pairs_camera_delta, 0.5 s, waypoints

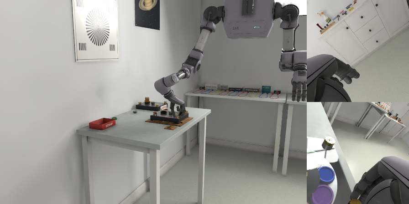R 149 83 1571, 0 98 20, 98 -4 22, 15, tips 15 31 124, 22 61 125, 5 62 126, -11 40 63, -27 37 56. L 724 -26 1290, 0 98 19, 43 -17 88, 96, tips 15 12 123, 26 -105 124, 5 -107 125, -16 -106 122, -40 -102 103. Base. Camera 434, 0 -98 -19

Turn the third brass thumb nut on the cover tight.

R: position x=+1 y=+0 z=+0 rotation rx=-0.7 ry=+64.7 rz=+12.6 grip=-15 thumb thumb_x=+3 thumb_y=+28 thumb_z=-11 index index_x=-1 index_y=-13 index_z=-5 middle middle_x=+0 middle_y=-14 middle_z=-7 ring ring_x=+0 ring_y=+1 ring_z=-5 little little_x=+0 little_y=+1 little_z=-4 | L: position x=+0 y=+0 z=+1 thumb thumb_x=+0 thumb_y=+0 thumb_z=+0 middle middle_x=+0 middle_y=+0 middle_z=+0 ring ring_x=+0 ring_y=+0 ring_z=+0 | base forward=+0 left=+0 turn_left=+0.0
